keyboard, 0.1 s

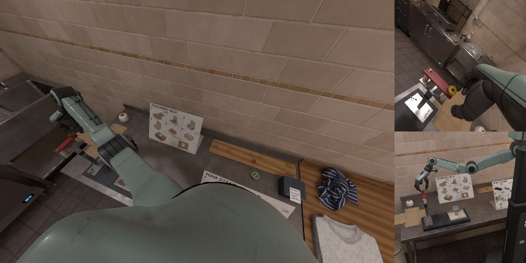R -659 562 434, -3 100 1, -99 -3 15, 39, tips 19 27 149, 30 84 150, 7 84 150, -13 48 80. Base. Head 24 53. Camera 913, 0 80 60, 100 0 0

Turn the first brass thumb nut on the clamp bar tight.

B 0 0 0.1
